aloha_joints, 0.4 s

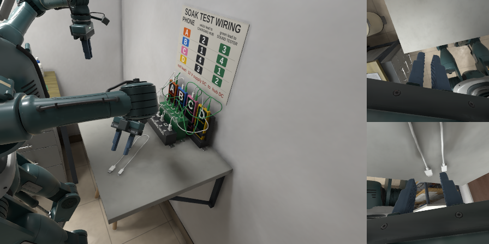R joints 96 10 -119 88 -63 94 -150, 353 -95 57, -46 -39 -80, 64 -77 0, 41. L joints 135 62 -102 124 -60 98 -143, 329 233 312, 6 -3 -100, -43 -90 0, 13. Torso joints 413. Base. Camera 192 -689 606, 49 68 -55, 85 -51 14
[2.349, 1.077, -1.776, 2.165, -1.041, 1.711, -2.490, 0.12, 1.669, 0.182, -2.070, 1.536, -1.098, 1.645, -2.610, 0.37, 0.413, 0.000, 0.000, 0.000]

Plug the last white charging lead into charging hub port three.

[2.349, 1.078, -1.776, 2.165, -1.041, 1.710, -2.491, 0.12, 1.625, 0.150, -2.091, 1.497, -1.101, 1.668, -2.632, 0.37, 0.413, 0.000, 0.000, 0.000]
